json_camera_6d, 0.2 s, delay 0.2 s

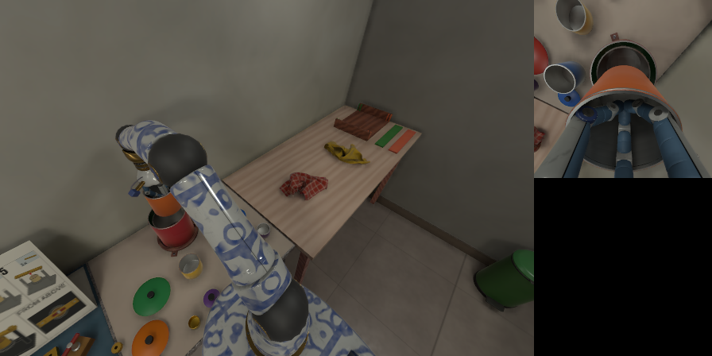R -382 65 764, 1 71 70, -76 -45 46, 0, tips 0 -6 146, 7 5 146, -6 6 147. Base. Head -44 45. Camera 812, 0 -71 -71
{"arm": {"position": [-0.382, 0.065, 0.764], "rotation": [-0.648, 0.541, -0.536, -0.762, -0.452, 0.465], "gripper": 0.000, "thumb": [0.000, -0.006, 0.146], "index": [0.007, 0.005, 0.146], "middle": [-0.006, 0.006, 0.147]}, "base": [0.000, 0.000, 0.000], "head": [-0.767, 0.786]}

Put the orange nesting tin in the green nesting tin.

{"arm": {"position": [-0.385, 0.078, 0.755], "rotation": [-0.648, 0.541, -0.536, -0.761, -0.452, 0.464], "gripper": 0.002, "thumb": [0.000, -0.010, 0.147], "index": [0.008, 0.004, 0.148], "middle": [-0.008, 0.003, 0.147]}, "base": [0.000, 0.000, 0.000], "head": [-0.767, 0.786]}
